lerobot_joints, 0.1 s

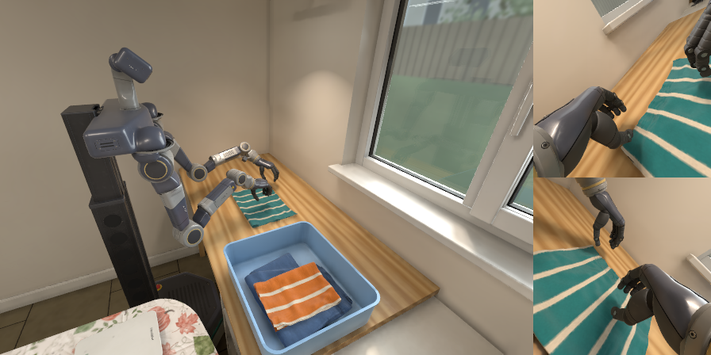R joints 6 14 -30 100 4 -60 5, 525 -33 875, 23 9 -97, 90 35 25, 36, tips 15 21 125, 21 72 125, 4 72 125, -13 73 121, -27 75 109. L joints -6 39 19 62 33 -68 -51, 650 116 866, 14 -26 -95, -77 57 -27, 37, tips 15 -21 124, 21 -72 125, 4 -73 125, -13 -72 122, -28 -75 109. Torso joints 593. Base. Camera 101 -1023 1542, 37 81 -46, 91 -42 0
{"right_j1.pos": 5.9, "right_j2.pos": 14.1, "right_j3.pos": -29.6, "right_j4.pos": 99.7, "right_j5.pos": 3.5, "right_j6.pos": -60.5, "right_j7.pos": 4.6, "right_grip.pos": 38, "right_thumb_x.pos": 14.9, "right_thumb_y.pos": 21.2, "right_thumb_z.pos": 124.8, "right_index_x.pos": 21.4, "right_index_y.pos": 72.4, "right_index_z.pos": 125.5, "right_middle_x.pos": 4.1, "right_middle_y.pos": 72.3, "right_middle_z.pos": 125.0, "right_ring_x.pos": -12.5, "right_ring_y.pos": 73.1, "right_ring_z.pos": 121.1, "right_little_x.pos": -27.4, "right_little_y.pos": 74.9, "right_little_z.pos": 109.1, "left_j1.pos": -5.6, "left_j2.pos": 38.7, "left_j3.pos": 18.7, "left_j4.pos": 61.6, "left_j5.pos": 33.1, "left_j6.pos": -68.2, "left_j7.pos": -51.5, "left_grip.pos": 38, "left_thumb_x.pos": 14.9, "left_thumb_y.pos": -21.0, "left_thumb_z.pos": 124.2, "left_index_x.pos": 21.3, "left_index_y.pos": -72.3, "left_index_z.pos": 125.0, "left_middle_x.pos": 4.2, "left_middle_y.pos": -72.8, "left_middle_z.pos": 124.9, "left_ring_x.pos": -12.7, "left_ring_y.pos": -72.3, "left_ring_z.pos": 122.1, "left_little_x.pos": -27.8, "left_little_y.pos": -74.8, "left_little_z.pos": 108.9, "t1.pos": 592.9, "forward.pos": 0.0, "left.pos": 0.0, "turn_left.pos": 0.0}

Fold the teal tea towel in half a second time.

{"right_j1.pos": 4.3, "right_j2.pos": 12.7, "right_j3.pos": -31.4, "right_j4.pos": 100.9, "right_j5.pos": 5.2, "right_j6.pos": -59.6, "right_j7.pos": 2.1, "right_grip.pos": 37, "right_thumb_x.pos": 15.2, "right_thumb_y.pos": 20.7, "right_thumb_z.pos": 124.5, "right_index_x.pos": 21.2, "right_index_y.pos": 73.1, "right_index_z.pos": 125.4, "right_middle_x.pos": 4.1, "right_middle_y.pos": 72.1, "right_middle_z.pos": 124.9, "right_ring_x.pos": -12.5, "right_ring_y.pos": 73.1, "right_ring_z.pos": 121.1, "right_little_x.pos": -27.2, "right_little_y.pos": 74.7, "right_little_z.pos": 108.9, "left_j1.pos": -3.6, "left_j2.pos": 41.7, "left_j3.pos": 18.4, "left_j4.pos": 56.0, "left_j5.pos": 36.9, "left_j6.pos": -72.0, "left_j7.pos": -57.7, "left_grip.pos": 38, "left_thumb_x.pos": 15.0, "left_thumb_y.pos": -20.9, "left_thumb_z.pos": 124.2, "left_index_x.pos": 20.4, "left_index_y.pos": -72.8, "left_index_z.pos": 125.0, "left_middle_x.pos": 4.2, "left_middle_y.pos": -72.9, "left_middle_z.pos": 124.9, "left_ring_x.pos": -12.4, "left_ring_y.pos": -72.2, "left_ring_z.pos": 122.4, "left_little_x.pos": -27.7, "left_little_y.pos": -74.8, "left_little_z.pos": 108.9, "t1.pos": 592.9, "forward.pos": 0.2, "left.pos": 0.0, "turn_left.pos": 0.0}
